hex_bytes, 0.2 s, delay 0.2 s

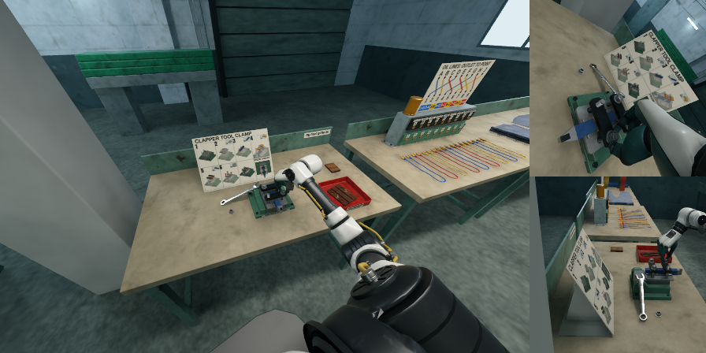R 83 577 580, 8 99 11, -80 0 60, 6, tips 14 32 124, 16 61 125, 7 45 63, -10 41 57, -22 41 51. Base. Camera 1568, 0 65 76, 100 0 0

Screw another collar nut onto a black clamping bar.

800800800800800800FFF8008008008008008008008008007F58137ED7FC80C802800800800
